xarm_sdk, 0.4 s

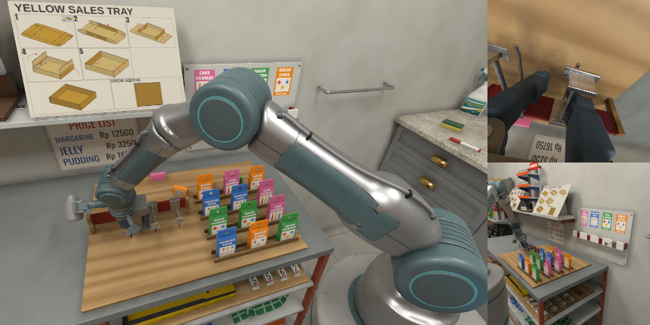R 605 410 848, 34 -5 -94, 16 99 1, 34. Base. Camera -40 434 1507, 69 -44 -57, -49 -87 7
arm.set_servo_cartesian([604.9, 410.4, 848.3, 179.5, 20.1, 170.6])
arm.set_gripper_position(321)
base.move(0.0, 0.0, 0.0)

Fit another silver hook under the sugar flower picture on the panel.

arm.set_servo_cartesian([604.9, 410.6, 848.4, 179.5, 20.2, 170.7])
arm.set_gripper_position(0)
